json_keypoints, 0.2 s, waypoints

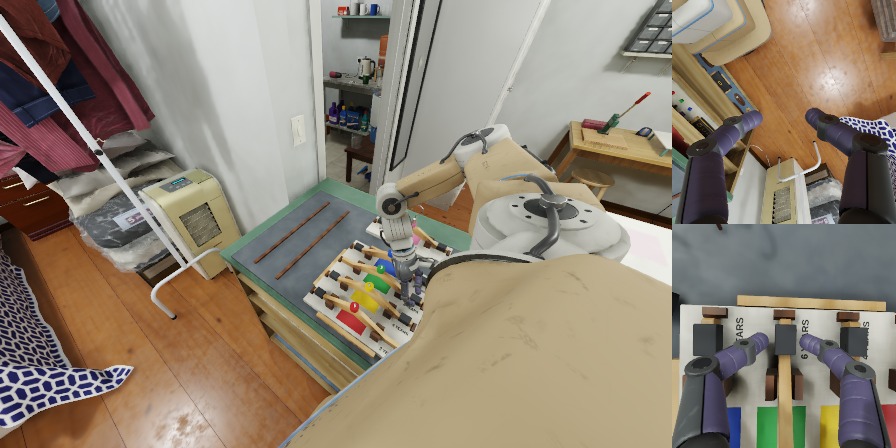R 120 -463 54, -45 2 -89, -9 99 6, 30, tips 0 -23 145, 0 23 146. L 375 248 228, -1 0 -100, 39 92 0, 41, tips 0 29 146, 0 -29 146. Base. Head -48 43. Camera 71 -64 649, 49 -55 -68, -75 -67 0
{"right": {"points": [173.8, -464.8, 161.3, 122.2, -487.5, 52.5, 118.0, -438.2, 55.5], "thumb": [0.0, -23.1, 144.8], "index": [0.0, 23.0, 146.1]}, "left": {"points": [375.3, 247.6, 347.9, 386.7, 276.3, 228.0, 362.5, 220.0, 227.8], "thumb": [0.0, 29.0, 145.8], "index": [0.0, -28.8, 146.3]}, "base": [0.0, 0.0, 0.000], "head": [-0.842, 0.749]}

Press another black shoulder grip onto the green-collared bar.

{"right": {"points": [173.6, -464.8, 161.4, 122.2, -491.0, 52.4, 117.4, -434.9, 55.8], "thumb": [0.0, -27.0, 145.8], "index": [0.0, 27.0, 146.4]}, "left": {"points": [375.1, 247.8, 347.8, 386.6, 276.4, 227.9, 362.4, 220.1, 227.8], "index": [0.0, -29.4, 146.2]}, "base": [0.1, 0.0, 0.000]}
